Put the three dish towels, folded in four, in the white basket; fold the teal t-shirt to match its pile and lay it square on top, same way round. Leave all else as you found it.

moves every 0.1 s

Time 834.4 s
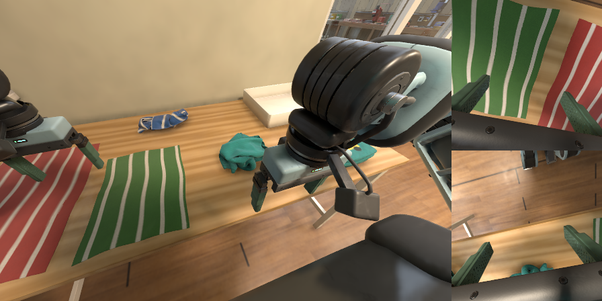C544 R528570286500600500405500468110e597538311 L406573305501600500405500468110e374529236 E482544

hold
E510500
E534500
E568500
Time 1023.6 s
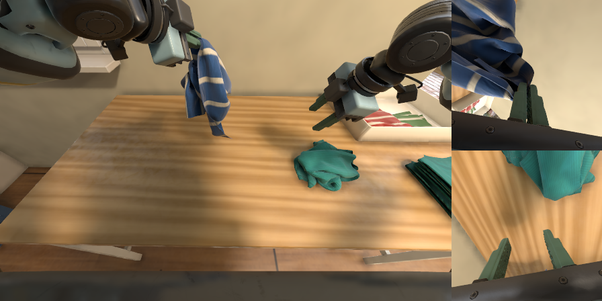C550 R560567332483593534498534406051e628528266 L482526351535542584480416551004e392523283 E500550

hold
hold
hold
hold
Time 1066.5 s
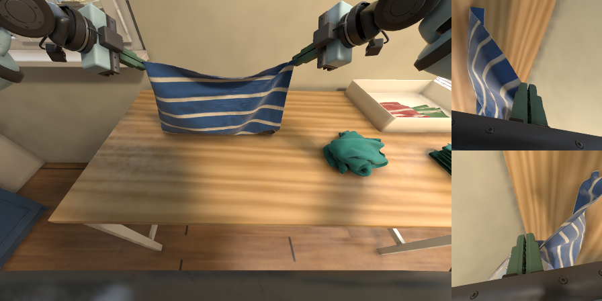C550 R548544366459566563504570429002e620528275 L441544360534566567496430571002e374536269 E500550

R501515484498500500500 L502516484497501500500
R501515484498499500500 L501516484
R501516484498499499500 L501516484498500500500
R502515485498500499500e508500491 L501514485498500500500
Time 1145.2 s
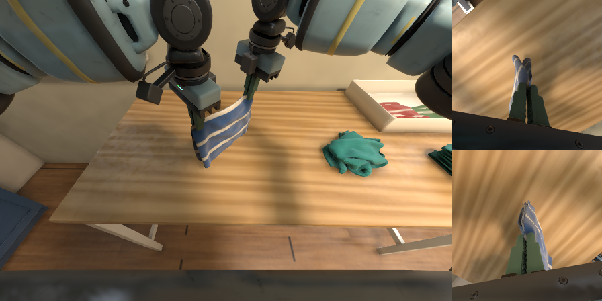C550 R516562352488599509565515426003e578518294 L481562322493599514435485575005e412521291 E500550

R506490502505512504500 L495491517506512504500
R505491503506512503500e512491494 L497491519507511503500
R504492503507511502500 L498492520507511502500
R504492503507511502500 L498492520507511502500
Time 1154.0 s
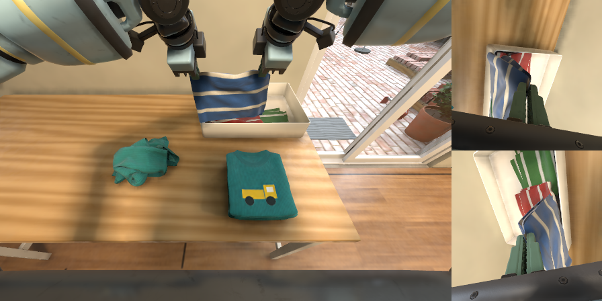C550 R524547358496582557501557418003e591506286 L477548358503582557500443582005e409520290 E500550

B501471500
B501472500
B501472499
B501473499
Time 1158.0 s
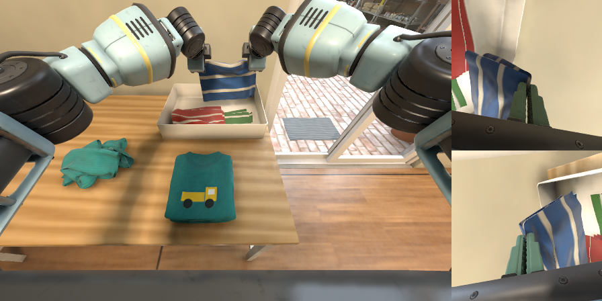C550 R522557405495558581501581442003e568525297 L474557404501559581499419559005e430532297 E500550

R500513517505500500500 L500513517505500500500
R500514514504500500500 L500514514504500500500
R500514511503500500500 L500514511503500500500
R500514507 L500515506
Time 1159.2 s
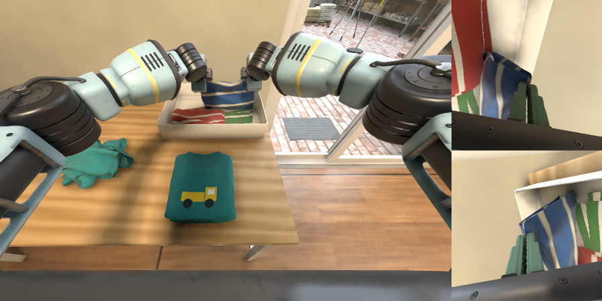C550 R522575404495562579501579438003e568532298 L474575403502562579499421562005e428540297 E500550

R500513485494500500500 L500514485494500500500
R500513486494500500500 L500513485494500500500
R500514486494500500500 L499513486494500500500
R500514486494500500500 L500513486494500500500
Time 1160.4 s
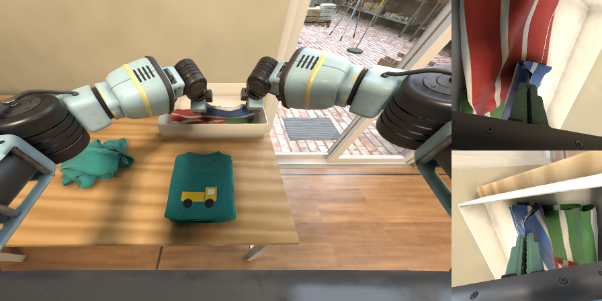C550 R522593385495582557502557418003e576534298 L475593384502582557498443582003e421545296 E500550

R500513484493500500500 L500513485492500500500e498500499
R500512484492500500500 L500512484493500500500
R500511485493500499500 L500511484493500500500
R500511485494500499500 L500512485493500500500
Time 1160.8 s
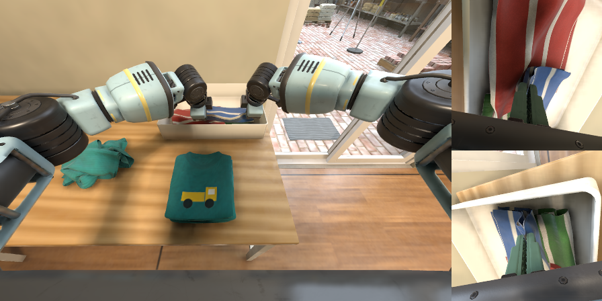C550 R522598378496587549502549413003e577536298 L475598377503588548498452588003e419546296 E500550

R500510486495500500500e505498498 L500509486495500500500
R501508488 L500507487497500500500
R500504490 L500505489
R500502494499500500500 L500503494
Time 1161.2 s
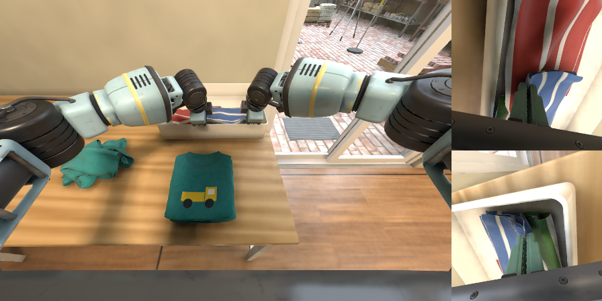C550 R522601373496589546502546411003e580535297 L475601372503589545498455589003e417547295 E500550

hold
hold
hold
R500499500500500500523 L500499500500500500523
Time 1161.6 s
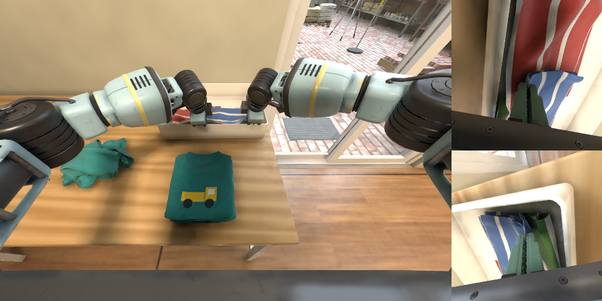C550 R523601373496589545502545411004e580535297 L475601372503589545498455589005e417547295 E500550

R500498500 L500498500
hold
R500498499 L500498499
R500494496 L500493496
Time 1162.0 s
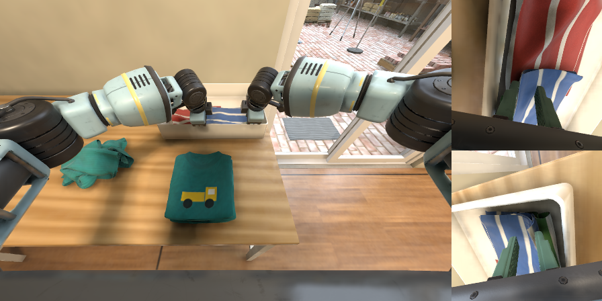C550 R523600372496589545502545411026e580535297 L475600371502589545498455589026e417547295 E500550

R500487492 L499487492
R501482488 L499482488
R501479486 L499479487
R501474486 L500474486e489483496
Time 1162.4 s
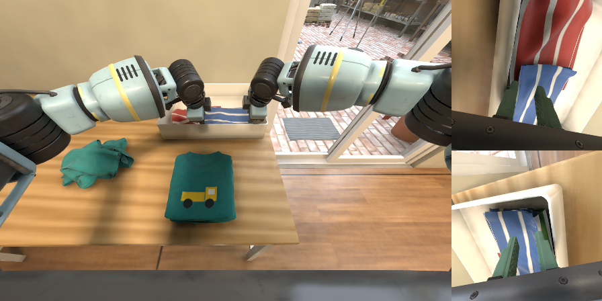C550 R523593368496589545502545411026e584530296 L475593367503589545498455589026e413543294 E500550

R501472486500500500500 L499472486
R500481491 L499481491
R500494497
hold
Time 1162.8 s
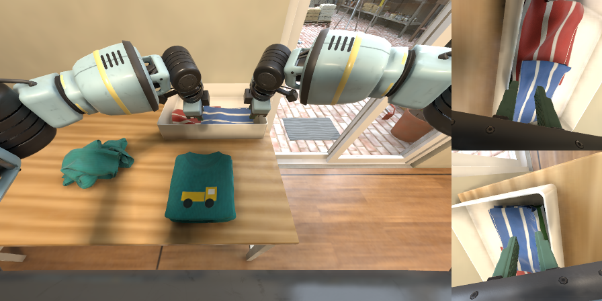C550 R523585364496589545502545411026e587526294 L475586363503589545498455589026e411538294 E500550

hold
R502495496498500500503 L497495496498500501503
R505489491495500499507 L494489491495500501507
R508483487492501499500e503487496 L490482487492500501500
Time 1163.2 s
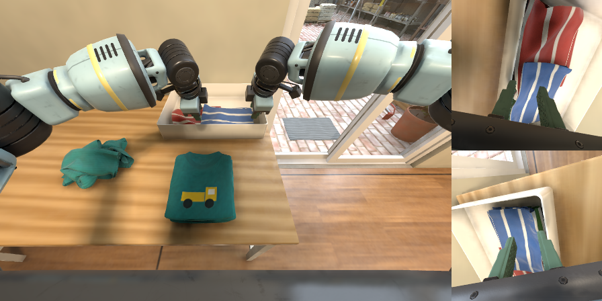C550 R525582362496591541502541409033e587525294 L473582361502591540498460591033e410537293 E500550

R510480484489501499504 L487479484490500501504
R511478483488500498500 L486477482489499502500
R511478483489500498503 L487478483489499502503
R509481486491501499500 L489482486491499501500
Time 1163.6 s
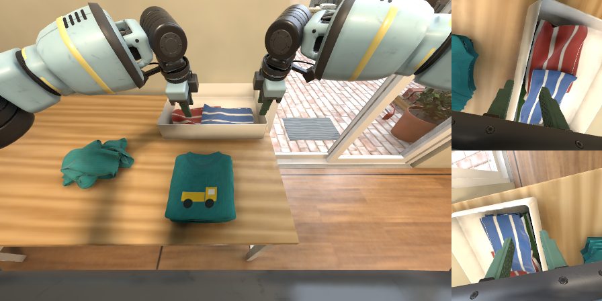C550 R529573355499597525502525403040e589519292 L467573353500597526498474597040e408532292 E500550

R507487490493501499500 L492487490493500501500
R503494495 L496493495
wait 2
R500500500
hold
B500501500
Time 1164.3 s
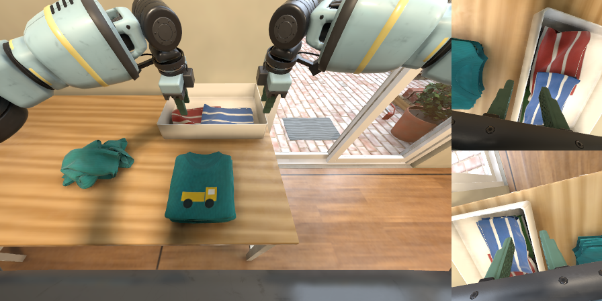C550 R531570353500598521502521402040e589518291 L466570351500598521498479598040e407530292 E500550

B500504500
B499507500
B498510500
B498513500
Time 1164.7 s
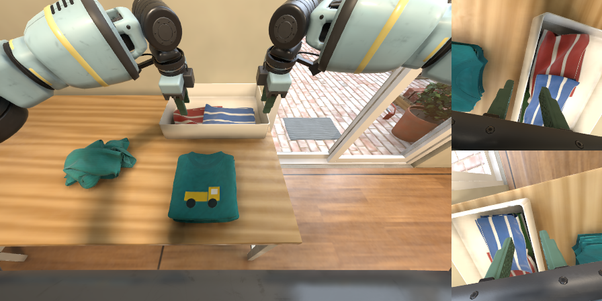C550 R531570353500598521502521402040e589518291 L466570351499598521498479598040e407530292 E500550

B498516500
B498518500
B498521500
B498523500
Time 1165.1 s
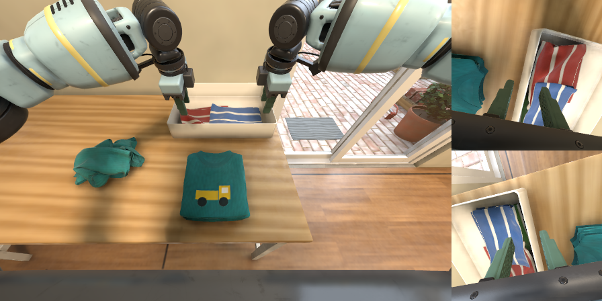C550 R531570353500598521502521402040e588518291 L466570351499598521498479598040e406530291 E500550

B497525501
B496528501
B496530500
B497531500
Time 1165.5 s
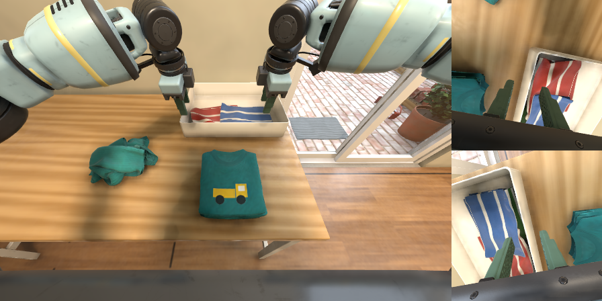C550 R531570353500598521502521402040e589518291 L466570351499598521498479598040e407530292 E500550

B496533500
B496534500
B496536500
B496537501
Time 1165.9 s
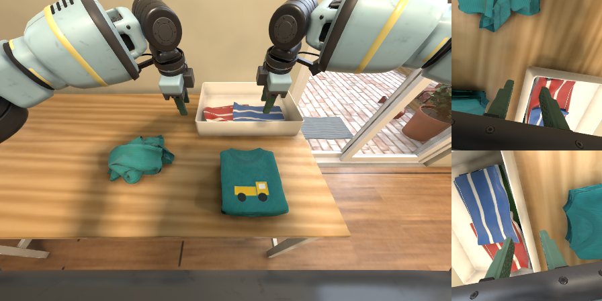C550 R531570353500598521502521402040e587518291 L466570351499598521498479598040e405530291 E500550

B495538501
B495539500
B495539500
B496539500
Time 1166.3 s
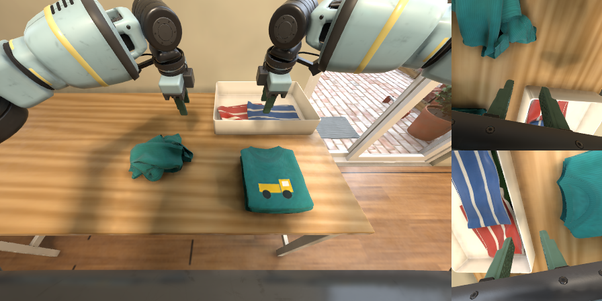C550 R531570353500598521502521402040e589518291 L466570351499598521498479598040e408530292 E500550

B496539500
B495539500
B495539501
B495538501
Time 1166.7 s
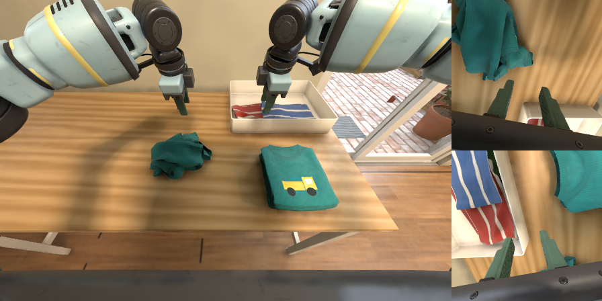C550 R531570353500598521502521402040e589518291 L466570351499598521498479598040e407530292 E500550

B496537500
B496536500
B496535500
B496534500
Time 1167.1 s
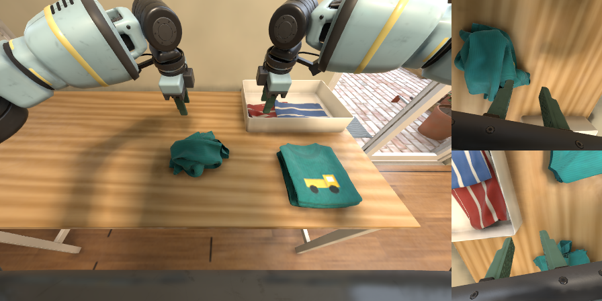C550 R531570353500598521502521402040e589518291 L466570351499598521498479598040e408530292 E500550

B496532500
B496530501
B497528501
B497526500
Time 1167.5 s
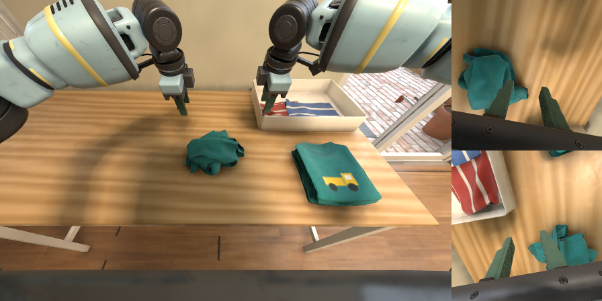C550 R531570353500598521502521402040e589518291 L466570351499598521498479598040e408530292 E500550

B497524500
B497522500
B498519500
B498516500
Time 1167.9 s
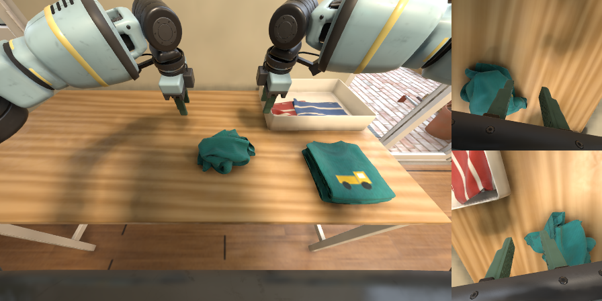C550 R531570353500598521502521402040e588518291 L466570351500598521498479598040e407530292 E500550

B498514500
B499511500
B499508500
B499505500
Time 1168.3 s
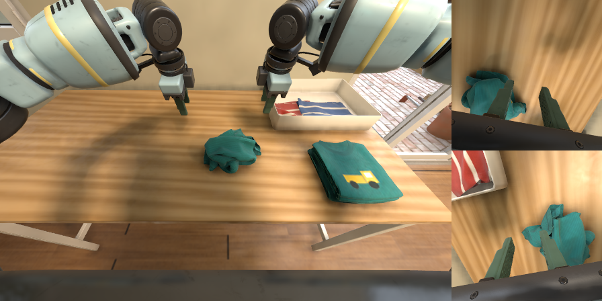C550 R531570353500598521502521402040e590518291 L466570351500598521498479598040e408530292 E500550

hold
hold
hold
hold
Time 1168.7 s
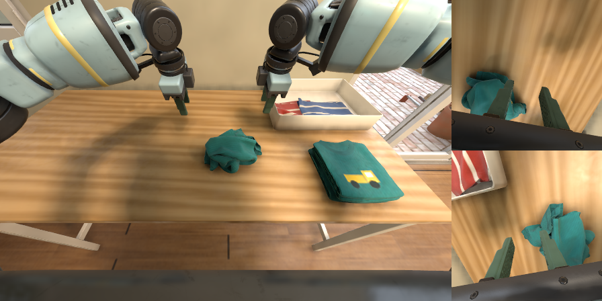C550 R531570353500598521502521402040e589518291 L466570351499598521498479598040e407530292 E500550

hold
R499501501500503500500
R498503501499507501500
R497505502499511502500
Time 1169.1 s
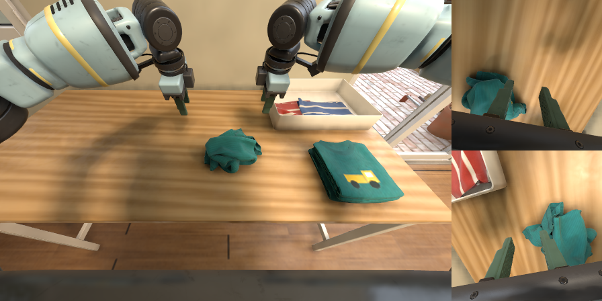C550 R530571353500598521497521402040e588518292 L466570351499598521498479598040e407530292 E500550

R497505502499515502500
R497506502499516502500
R496506503499516503500
R496506503499516503500
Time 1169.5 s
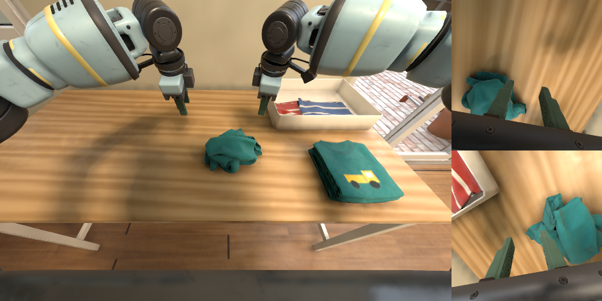C550 R529573354501598519473519405040e586520293 L466570351499598521498479598040e408530292 E500550

R496505502499516502500e493501502
R496506502499516502500e491500503
R496506503499515503497e493500502
R496506503498515503500
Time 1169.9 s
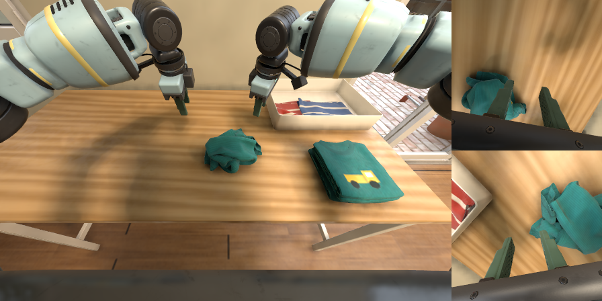C550 R527576355502599517451516414038e582520294 L466570351499598521498479598040e408530292 E500550

R496506503498516502500
R496506502499516502500
R496506502499516502500
R497505503499516503500
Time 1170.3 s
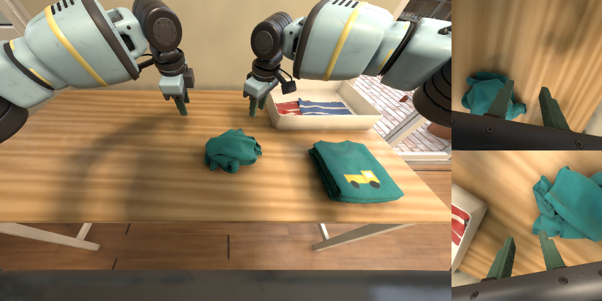C550 R525579356503599514431512429037e579522295 L466570351499598521498479598040e408530292 E500550

R496505503499515503500
R496506502499515502500
R496506502499516502500
R496506503499516502500e492500501
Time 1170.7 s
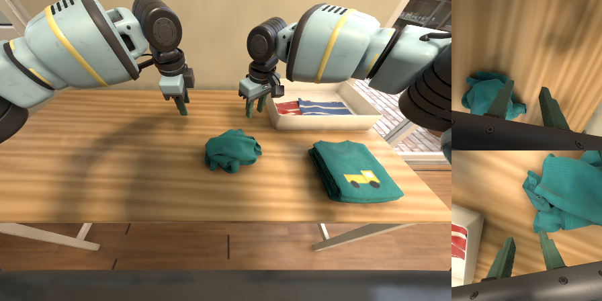C550 R524581357503599512415509447037e576524296 L466570351499598521498479598040e408530292 E500550

R495506503499516503500
R495505503499516503500
R496506502499516502500
R496506502499515502500
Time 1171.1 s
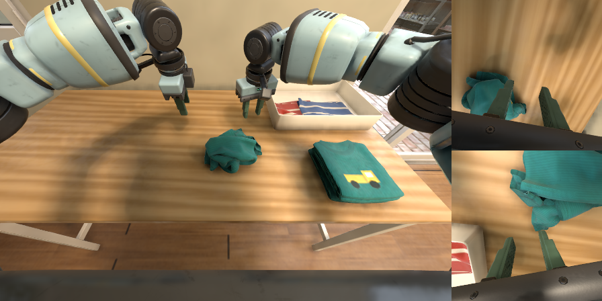C550 R522584358502600510405505469037e573525297 L466570351499598521498479598040e407530292 E500550

R496506503499515502500
R496507503498516503500
R497508502498515503500
R497511501499511502500
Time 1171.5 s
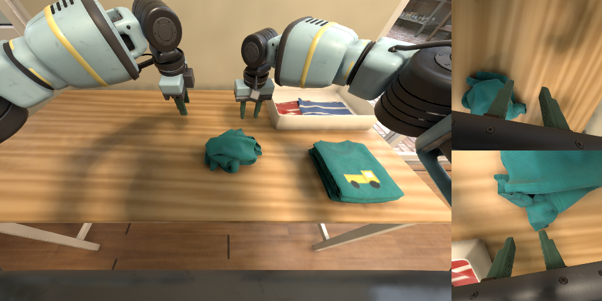C550 R520587359500600507400501492037e570528298 L466570351499598521498479598040e408530292 E500550

R497514501500506501500
R497518501500503500500
R498519501e497507501
R499519500e498506501
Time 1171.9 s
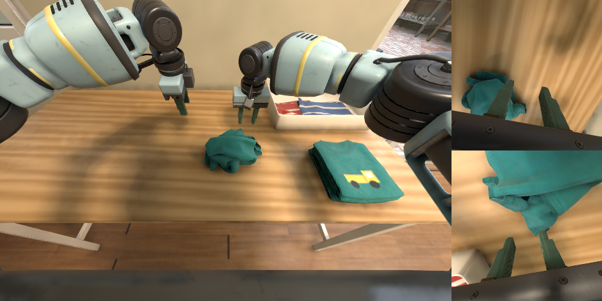C550 R519593360500600507400500499037e569531298 L466570351499598521498479598040e407530292 E500550

R498518500
R498517500
R499514500
R500508500
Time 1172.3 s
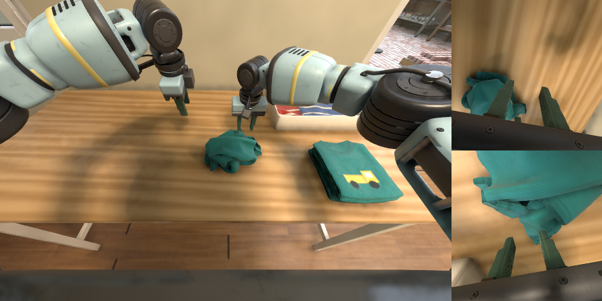C550 R518602360500600507400500499037e568535299 L466571351499598521498479598040e407530292 E500550

R500502500
hold
hold
R500501500
R500502500
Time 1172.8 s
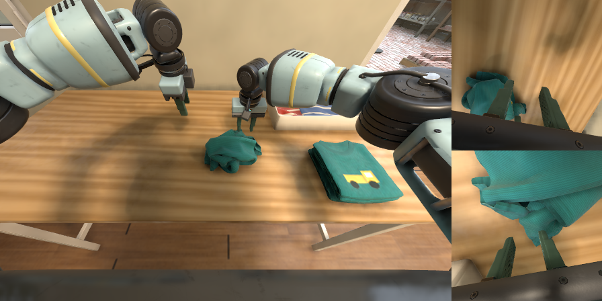C550 R518602360500600507400500498037e568535299 L466571351499598521498479598040e407530292 E500550

R500504500
R500505501
R500506501
R500506500
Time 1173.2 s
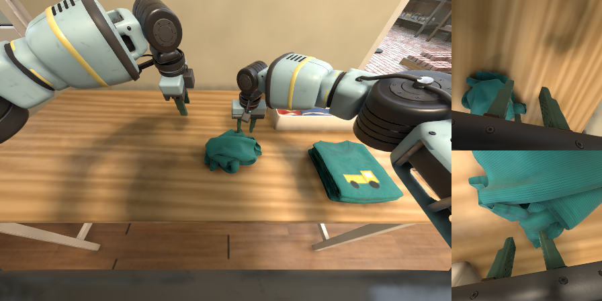C550 R518605360500600507400500498037e568537299 L466571351499598521498479598040e407530292 E500550

R500506500
R500506501
R500506501
R500505500
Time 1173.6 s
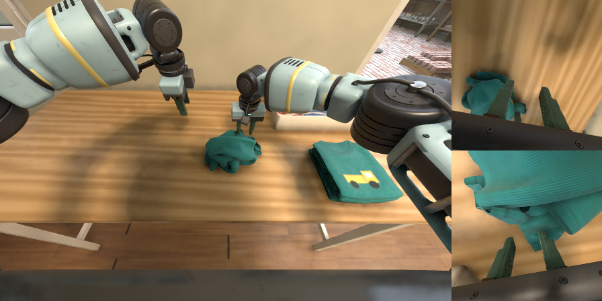C550 R518607360500600507400500498037e567538299 L466571351499598521498479598040e407530292 E500550

R501505500
R501506500
R500506500
R500505500
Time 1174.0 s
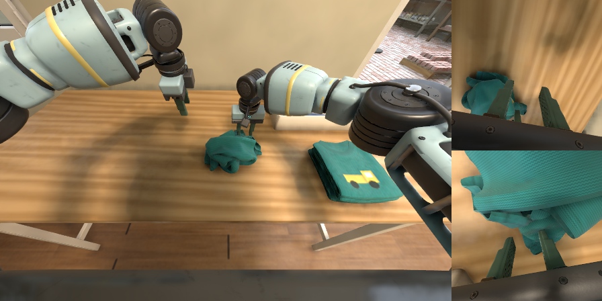C550 R518609360500600507400500498037e567540299 L466571351499598521498479598040e407530292 E500550

R500505500
R500504501
R500504500
R500505500
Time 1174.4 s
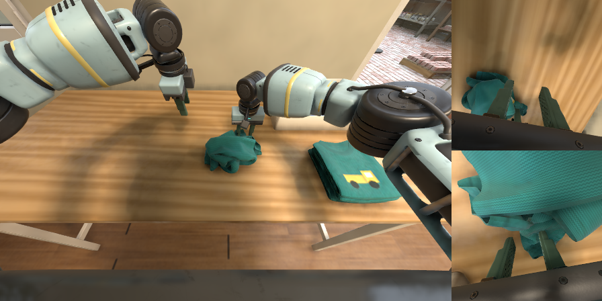C550 R518611360500600507400500498037e567541299 L466571351499598521498479598040e407530292 E500550

R500505500
R500505500
R500500500
hold
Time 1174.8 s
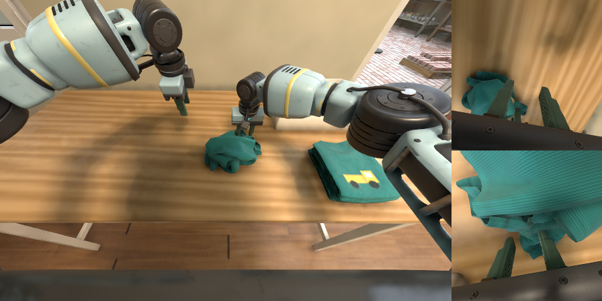C550 R518611360500600507400500498037e567541299 L466571351499598521498479598040e407530292 E500550

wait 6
R500502500
hold
R501503500
hold
hold
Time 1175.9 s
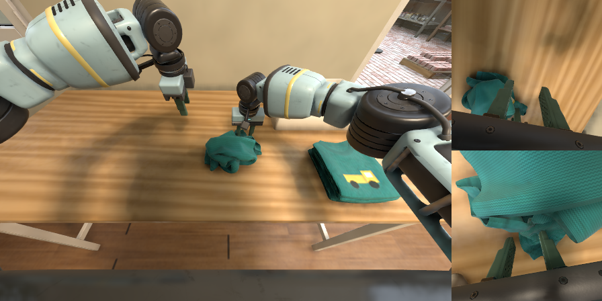C550 R518612360500600507400500498037e567541299 L466571351499598521498479598040e407530292 E500550

R500503501500500500491
hold
hold
hold
R501503500500500499492
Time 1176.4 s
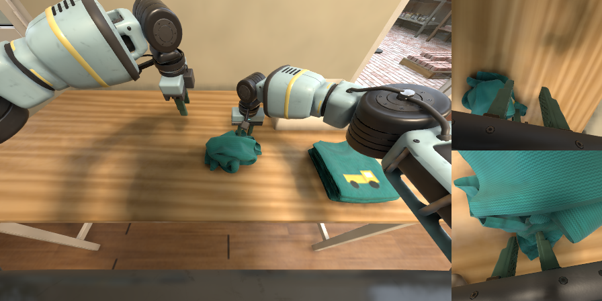C550 R518612361499600507400499498028e567542299 L466571351499598521498479598040e407530292 E500550

hold
hold
R502504500
R502504500500500499492
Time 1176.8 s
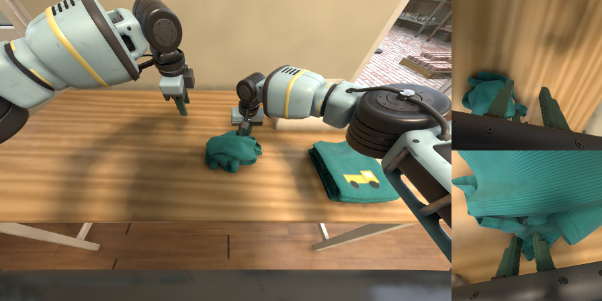C550 R518612361499600507400499498014e567542299 L466571351499598521498479598040e408530292 E500550

hold
hold
hold
R502503500500500500494
R502503500500500500494
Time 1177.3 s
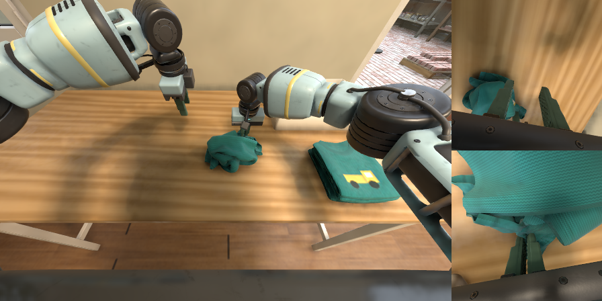C550 R518612361499600507400499498004e567542299 L466571351499598521498479598040e408530292 E500550

R501504500500500499495
R501504500
hold
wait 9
R500496499500499499500 L497499500
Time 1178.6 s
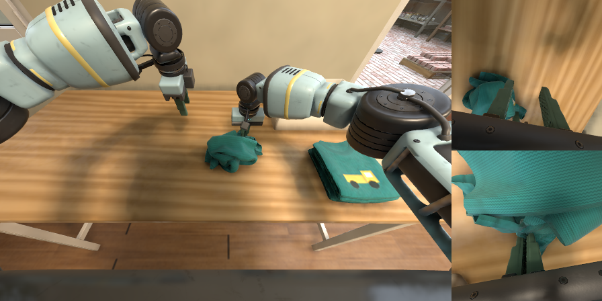C550 R518612361499600508400499498003e567542299 L466571351499598521498479598040e408530292 E500550

R499488498501498499500 L494497499
R497481497503496499500 L492495499
R496476497503495500500 L491494498
R496474497503495500500 L490494498
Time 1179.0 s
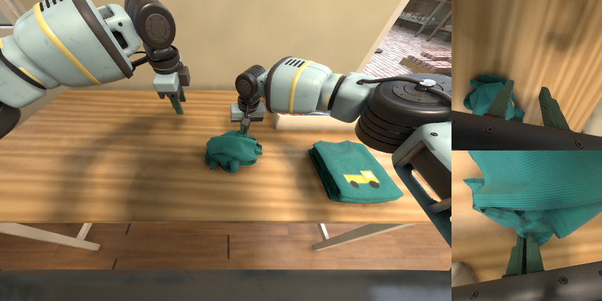C550 R517605359500599511400501493003e569537299 L463569351499598521498479598040e405530291 E500550

R496473497503494499500 L490494498
R495473496503494499500e504480497 L490494498
R495472496504494499500 L489493498500500499500
R496472497505492499500 L490492498501500496500
